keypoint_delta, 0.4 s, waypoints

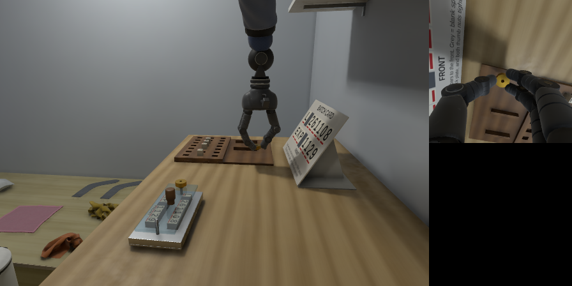R 140 246 861, 0 100 0, -100 0 -3, 15, tips 0 -18 176, 15 19 178, -15 20 178. Base. Camera 1122, 0 27 96, 100 1 0

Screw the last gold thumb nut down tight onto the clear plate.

R451490410480500510516500490t500509497i500493498m500491497 B500500500
